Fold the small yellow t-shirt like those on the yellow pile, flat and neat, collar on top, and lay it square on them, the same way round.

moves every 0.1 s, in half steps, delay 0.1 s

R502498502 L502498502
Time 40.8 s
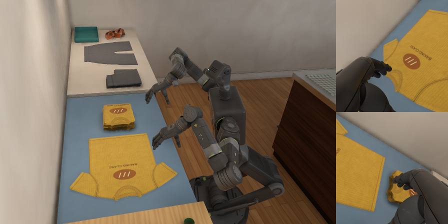C534 R496719601500600500400500501096t515488623i521606624m504606625r487607622l472604602e525682680 L510729519500600500600500499096t515512623i521394624m504394625r487393622l472396602e573723466

B501502506
B503508520
B506515539
B508521554
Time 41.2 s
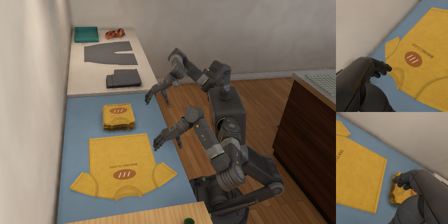C534 R495719594500600500400500496096t515488623i521606624m504606625r487607622l472604602e520682673 L513729513500600500600500504096t515512623i521394624m504394625r487393622l472396602e579723461

B509524561
L502498498 B509525561
B508520551
B505514535
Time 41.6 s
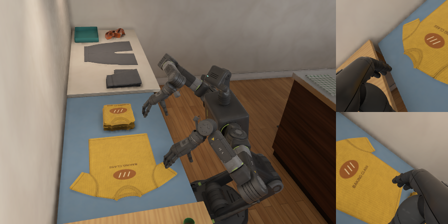C534 R494720564500600501402501479096t515488623i521606624m504606625r487607622l472604602e506682648 L526729487500600501598500521096t515512623i521394624m504394625r487393622l472396602e600723449

B502506516
hold
hold
hold
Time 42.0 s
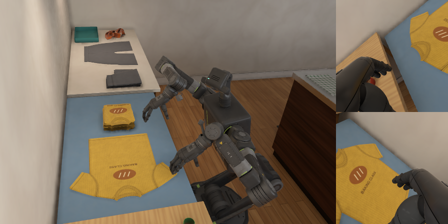C534 R495719561500600500403500476096t515488623i521606624m504606625r487607622l472604602e504682644 L529729485500600500597500524096t515512623i521394624m504394625r487393622l472396602e603722448

hold
hold
hold
hold
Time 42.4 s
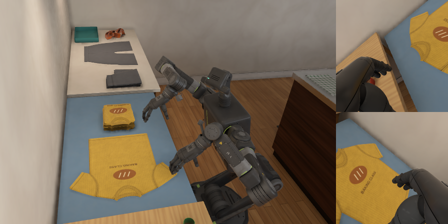C534 R495719560500600501403500476096t515488623i521606624m504606625r487607622l472604602e504682644 L529729484500600500597500524096t515512623i521394624m504394625r487393622l472396602e604723448

hold
R502498502
R504502498498500498500
R509508493493502491500
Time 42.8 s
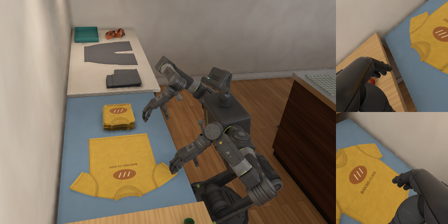C534 R495720560501600500403501476096t515488623i521606624m504606625r487607622l472604602e504682644 L529729484500600500597500524096t515512623i521394624m504394625r487393622l472396602e604723448

R515514487487502485500e496506502
R520518484484504476500e495508506
R526522479479508470500e497506508 L502498502
R533526471474510461500e491516507
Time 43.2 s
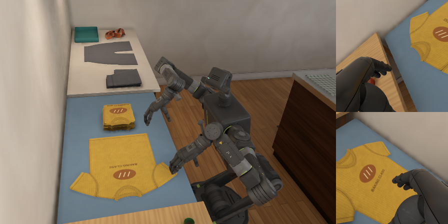C534 R499724556515598490403513479096t515488623i521606624m504606625r487607622l472604602e503684644 L529729484500600500597500524096t515512623i521394624m504394625r487393622l472396602e604723448

R540524466470514455500e491516509
R546522462467518448500e489520511
R550514459464526438500e489522513
R551504457461530430500e488524515
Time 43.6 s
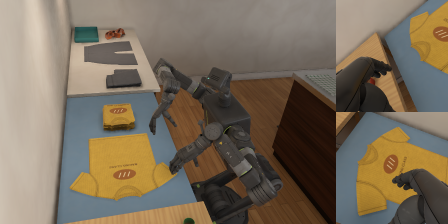C534 R509727547544583465410541484096t515488623i521606624m504606625r487607622l472604602e501687646 L529729484500600500597500524096t515512623i521394624m504394625r487393622l472396602e604723448

R547494453460538422500e488526515
R539482452461544414500e488528515
R525470452463550406500e486534517
R507458452464556398500e486538521
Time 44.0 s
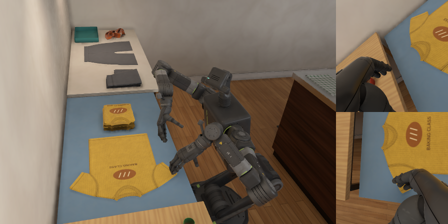C534 R517723535564536432443582489096t515488623i521606624m504606625r487607622l472604602e499693650 L529729484500600500597500524096t515512623i521394624m504394625r487393622l472396602e604723448

R484450456467562390500e488536519
R457452463470564384500e490538519
R428452473472568379500e490538523
R399462484473574373500e492538523
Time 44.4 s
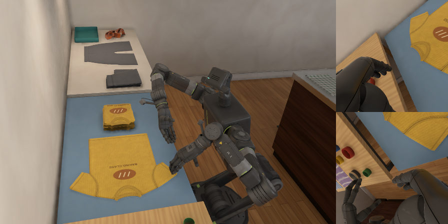C534 R509711526531477408511597480096t515488623i521606624m504606625r487607622l472604602e496700654 L529729484500600500597500524096t515512623i521394624m504394625r487393622l472396602e604722448

R374474497473576373500e492540521
R350486513471578370500e494538521
R330502531467580370500
R318512552465582374500
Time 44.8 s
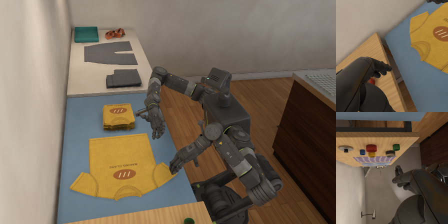C534 R472709529443470423563544436096t515488623i521606624m504606625r487607622l472604602e495707658 L529729484500600500597500524096t515512623i521394624m504394625r487393622l472396602e604723448

R316526574462582380500e498532520
R320532594457584385500e498532518
R332540610455586391500e499528514
R349546623452588397500e499522510
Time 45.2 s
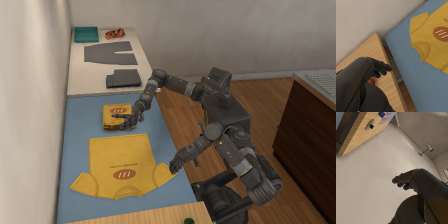C534 R439717547406511466532487406096t515488623i521606624m504606625r487607622l472604602e495713662 L529729484500600500597500524096t515512623i521394624m504394625r487393622l472396602e604723448

R376550628453584405500
R405552627455580411500
R431552622458574417500
R457552610460570423500
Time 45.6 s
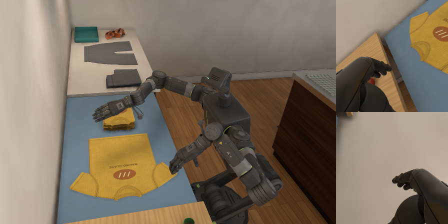C534 R419730573423564504462459417096t515488623i521606624m504606625r487607622l472604602e495716664 L529729484500600500597500524096t515512623i521394624m504394625r487393622l472396602e604723448

R478552596465562430500
R496548582468556434500
R507542571472550439500
R516536558477542447500
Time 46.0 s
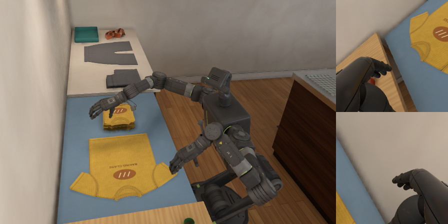C534 R419743591468594508415475454096t515488623i521606624m504606625r487607622l472604602e496717665 L529729484500600500597500524096t515512623i521394624m504394625r487393622l472396602e604723448

R519530546483534454500
R520524536486528460500
R519516528487524469500
R518512520490518477500
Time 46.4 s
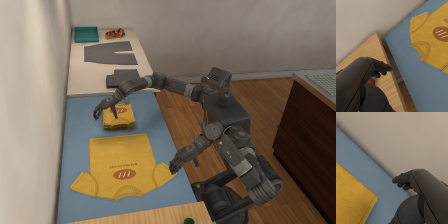C534 R423747597492600503405493471096t515488623i521606624m504606625r487607622l472604602e496719666 L529729484500600500597500524096t515512623i521394624m504394625r487393622l472396602e604723448

R513506513494512483500
R507502507
R504498502
hold
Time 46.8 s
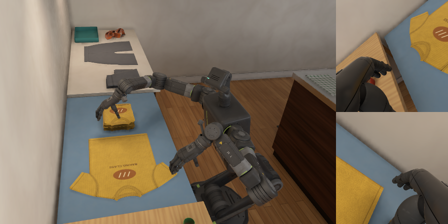C534 R425749599500600500403500476096t515488623i521606624m504606625r487607622l472604602e496719666 L529729484500600500597500524096t515512623i521394624m504394625r487393622l472396602e604723448

hold
R502498502500500500500
hold
R502496502
R504496504
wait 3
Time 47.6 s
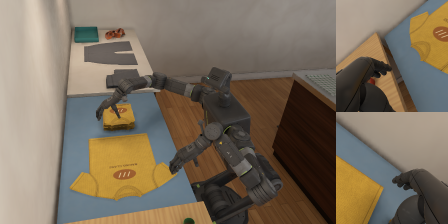C534 R426748599500600500403500476096t515488623i521606624m504606625r487607622l472604602e496719667 L529729484500600500597500524096t515512623i521394624m504394625r487393622l472396602e604723448

R500500502t500504501i500496501m500496500r500496500l500497502 L494502503t500496501i500504501m500504500r500505500l500503502
R498502502t500510501i500490501m500490500r500490500l500493504 L483506504t500490501i500510501m500510500r500510500l500507504
R498506502t500511501i500488501m500488500r500488500l500491504 L469514505t500489501i500512501m500512500r500512500l500509504
R496510502t500513500i500488500m500488500r500488500l501491504 L459518506t500487500i500512500m500512500r500512500l501509504
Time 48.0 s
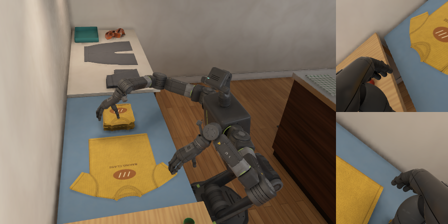C534 R425749599500600500403500476084t515497624i521596626m504597625r488597622l472598606e496719666 L526730484500600500597500524084t515503624i521404626m504403625r488403622l472402606e602723447

R496514502t500512500i500489500m500488500r500488500l501492503 L449526507t500488500i500511500m500512500r500512500l501508503
R494516501t500512500i500489500m500488500r500488500l500491502 L441528508t500488500i500511500m500512500r500512500l500509502
R494518501t500513500i500489500m500488500r500488500l500487501 L433532507t500487500i500511500m500512500r500512500l500513501
R494518501t500504500i500499500m500499500r500495500l500493500 L427534509t500496500i500501500m500501500r500505500l500507500
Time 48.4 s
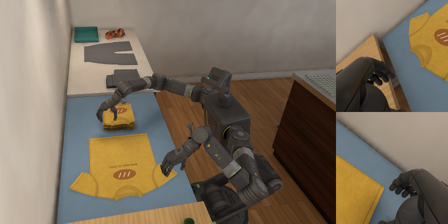C534 R424752599500600500403500476055t515512624i521581626m504582625r488582622l472584609e495721666 L514736485500600500597499524054t515488624i521419626m504418625r488418622l473416609e592724448

R494520501t501515498i500493499m500497499r500496500l500495500 L425536508t501485498i500507499m500503499r500504500l500505500
R492520499t500501500i500496500m500495500r500497500l500497500 L425536510t500499500i500504500m500505500r500503500l500503500
R492520501t500501500m500495500 L425536508t500499500m500505500
R492518501t499500500i500499500m500500501r500498500 L425538508t500499500i500502500m500500501r500502500e444510512
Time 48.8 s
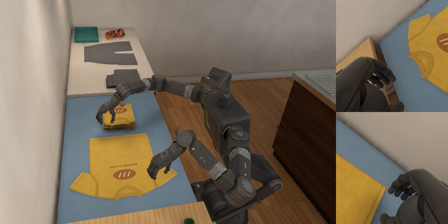C534 R422757599500600500403500476044t515518624i521576626m504577625r488577622l473578609e495723665 L496745487501600500597499524043t515482624i521424626m504423625r488423622l473422609e580727449

R494518503t501516498i500492499m500498500 L427536509t501483497i500508499m500502499
R494520501t500499500i500499500m500498500 L427536509t500501500i500501500m500501500
R494520501t500495501 L425536508i500498500m500502500
R494520499i500504500 L425536508
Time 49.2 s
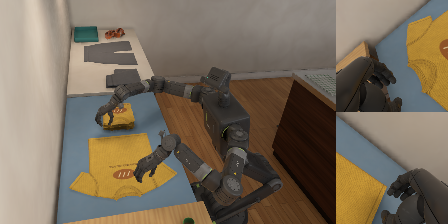C534 R420761599500600500403500476039t515521624i521574625m504576625r488577622l473578609e495725665 L483752488501600500597499524038t516479624i521426625m504424625r488424622l473422609e569730453

R492518501i500502500 L427536509
R492518501t500499500 L427536509
R494520501 L427536509
R494520499 L425534508
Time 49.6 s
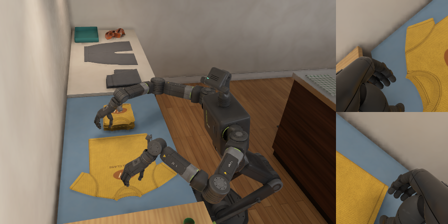C534 R418766599500600500403500476043t515518625i521576625m504576625r488577622l473578609e494727664 L466760490501600501597499524043t515482624i521425625m504424625r488424622l473422609e558733458

R492520501 L425536508
R492518499 L427536509e446508539
R494518499 L429534509
R496516502 L435530507
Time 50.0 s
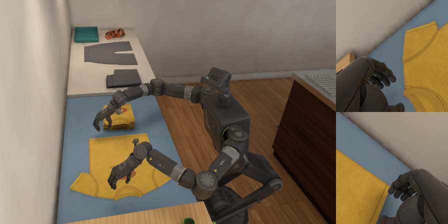C534 R417770598500600500403500476043t515518625i521576625m504576625r488577622l473578609e494729663 L453767492501600500597499524043t515482624i521425625m504424625r488424622l473422609e548735466

R496514502 L445528506
R496512502 L455522503
R498508500 L466514503
R500506500 L476510502
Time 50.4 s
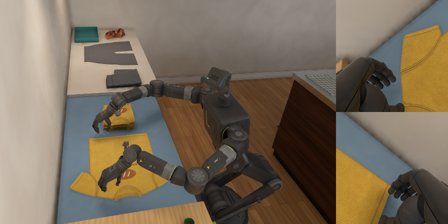C534 R415773599500600500403500476043t515518625i521576625m504576625r488577622l473578609e494730662 L443772492501600500597499524043t515482624i521425625m504424625r488424622l473422609e541737472

L488504503
hold
hold
hold
hold
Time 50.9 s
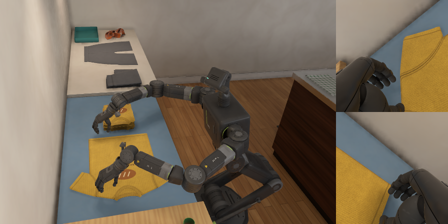C534 R415773599500600500403500476043t515518625i521576625m504576625r488577622l473578609e494731662 L441773493500600500597500524043t515482624i521425625m504424625r488424622l473422609e539737474

hold
R502496500 L504494500
hold
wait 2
R502504498 L502504502
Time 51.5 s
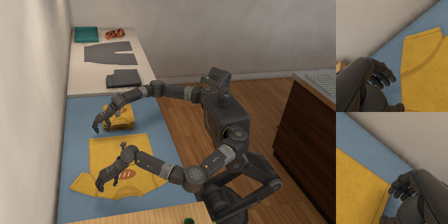C534 R415773598500600500403500476043t515518625i521576625m504576625r488577622l473578609e494731662 L441773493500600500597500524043t515482624i521425625m504424625r488424622l473422609e539737474

R502512498 L502512502
R502520500 L500520504
R500524502 L500524504
R500528502 L500528504
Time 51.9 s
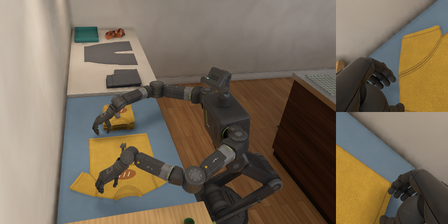C534 R415777598500600500403500476043t515518625i521576625m504576625r488577622l473578609e494732662 L441776493500600500597500524043t515482624i521425625m504424625r488424622l473422609e539739474

R500530500 L500530502
R502528498 L500528502
R500526500 L500528502
R502522500 L500522502
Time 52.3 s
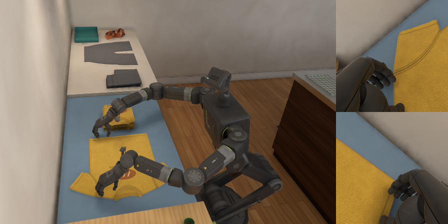C534 R415783598500600500403500476043t515518625i521576625m504576625r488577622l473578609e494735661 L440783494500600500597500524043t515482624i521425625m504424625r488424622l473422609e539742475

R502518500 L500516502
L502508502
R502502500
hold
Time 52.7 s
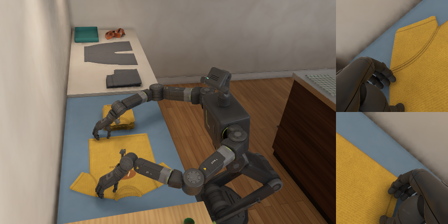C534 R415786598500600500403500476043t515518625i521576625m504576625r488577622l473578609e494737661 L440785494500600500597500524043t515482624i521425625m504424625r488424622l473422609e539743475

hold
R502500500 L502500500
R502504500e498496496 L502504500
hold
hold
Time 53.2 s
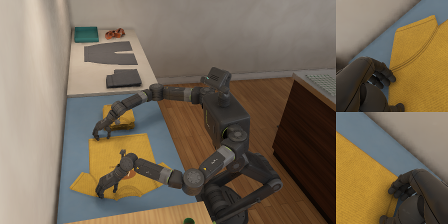C534 R415787598500600500403500476043t515518625i521576625m504576625r488577622l473578609e494736661 L440786494500600500597500524043t515482624i521425625m504424625r488424622l473422609e539743475

hold
R502500500 L502500500
hold
R502502500 L502502500
hold
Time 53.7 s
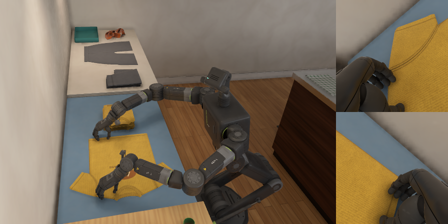C534 R415787598500600500403500476043t515518625i521576625m504575625r488577622l473578609e494736661 L440787494500600500597500524043t515482624i521425625m504424625r488424622l473422609e540744475

hold
hold
Le496494502
R502500500 L502500500
hold
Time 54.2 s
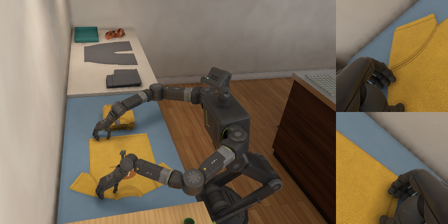C534 R415787598500600500403500476043t515518625i521576625m504575625r488577622l473578609e494736661 L440787494500600500597500524043t515482624i521425625m504424625r488424622l473422609e539743475

R502500500 L502500500
Rm500501500
hold
hold
R502502502 L502500500
L502502500
R502504502
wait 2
L502504500t499500500
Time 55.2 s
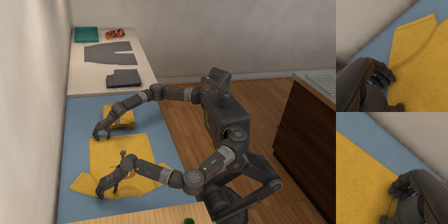C534 R415787598500600500403500476043t515518624i521576625m504576625r488577622l473578609e494737661 L440787494500600500597500524043t515482624i521425625m504424625r488424622l473422609e539743475

Lm500499500
L502506500
Rt500501499 Lt500500501i500499501
hold
Rt500501500
R502502500m500501501 L502506500t500499500
Rt500504500i500495500m500496500r500495500l500494500 Lt500494500i500506500m500505500r500505500l500506500
Rt500504500
Rt500504500i500495500m500495500r500495500l500495500 Lt500494499i500507499m500505500r500505500l500505500
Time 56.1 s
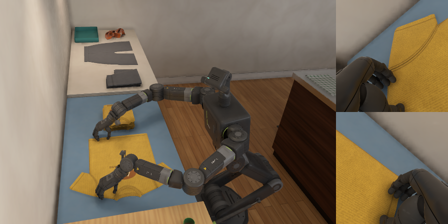C534 R415787598500600500403500476039t515520624i521574625m504574625r488574622l472575609e494737661 L440787494500600500597500524039t515481625i521427626m504426625r488426622l473425609e539743475

Rt500504500i500495500m500496500r500495500l500495500 Lt500494499i500507499m500505500r500505500l500505500
Ri500495500m500496500r500495500l500495500 Li500506500m500505500r500505500l500505500
Rt500504500i500495500m500496500r500495500l500495500 Lt500496500m500505500r500505500l500505500
Rt500504500i500495500m500496500r500495500l500495500 Lt500496500i500504500m500505500r500505500l500505500
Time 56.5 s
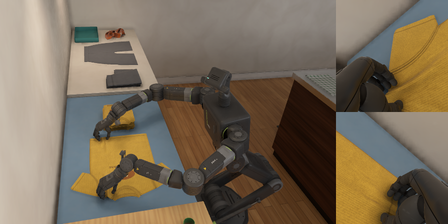C534 R415787598500600500403500476030t515523624i521568625m504568625r488568622l472569609e494737661 L440787494500600500597500524026t515475624i521435625m504433625r488433622l472431609e539743475

Rt500504500i500495500m500496500r500495500l500495500 Lt500496500i500505500m500505500r500505500l500505500
Rt500504500i500495500m500496500r500495500l500495500 Lt500496500i500505500m500505500r500505500l500505500
Rt500505500i500495500m500496500r500495500l500495500 Lt500496500i500505500m500505500r500505500l500505500
Rt500505500i500495500m500496500r500495500l500495500 Lt500495500i500505500m500505500r500505500l500505500
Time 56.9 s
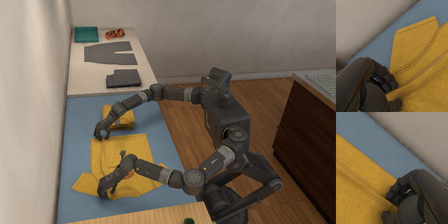C534 R415787598500600500403500476020t515527624i521561626m504563625r488561622l472562609e494737661 L440787494500600500597500524016t515471624i521441625m504440625r488440622l472438609e539743475

Rt500505500i500494500m500496501r500495500l500495500 Lt500495500i500505500m500505500r500505500l500505500
Rt500505500i500494500m500496501r500494500l500495500 Lt500495500i500505500m500505500r500505500l500505500
Rt500505500i500494500m500495500r500494500l500495500 Lt500495500i500505500m500505500r500505500l500505500
Rt500506500i500493500m500495500r500494500l501495500 Lt500494500i500506500m500505500r500505500l500505500
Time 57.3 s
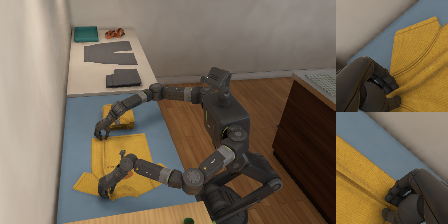C534 R415787598500600500403500476011t515532625i521556626m504558626r488555622l472556609e494737661 L440787494500600500597500524006t515467625i521446626m504445625r488445622l472444609e539743475

Rt500506500i500493499m500495500r500494500l501495500 Lt500494500i500506499m500505500r500506500l500505500
Rt500507500i500493498m500495500r500495500l500495500 Lt500497500m500506500r500506500l501505500
Rt500508499m500495500l500497500 Lt500495499i500503499m500502499
Rt500503499m500494500 Lt501480493i499511496m500505497
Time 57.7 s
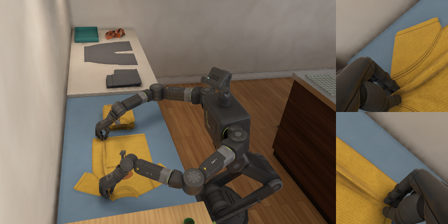C534 R415787598500600500403500476002t515535626i521551626m504552626r488548622l472550609e494737661 L440787494500600500597500524002t515467626i521449626m504449626r488452622l472450609e539743475

Rt500512497i499495498m500498499 Lt503465485i498518492m501509495
Rt502527490i498487495m500495496 Lt505456477i497523488m501513493
Rt504540481i497480491m501492494
Rt505543477i497476488m501489494 Lm500513493
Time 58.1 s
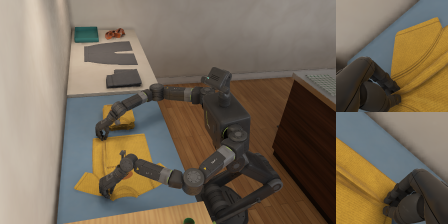C534 R415787598500600500403500476000t515537625i521552626m504551625r488547622l472549609e494737661 L440787494500600500597500524001t515464625i521449626m505448626r488453622l473451609e539743475

Ri497475488 L502506500
Li497524488
hold
Rm501488494
hold
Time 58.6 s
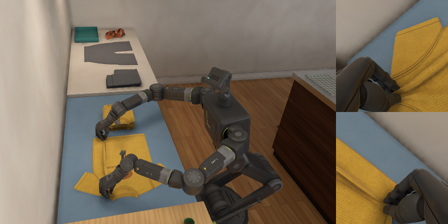C534 R415787598500600500403500476000t515537625i522552626m504551626r488547622l472549609e494737661 L440787494500600500597500524000t515464625i521449626m505448626r488453622l473451609e539743475

Rt505543477
L502504500
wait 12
R502500502 L502498500
R502494502 L504492500
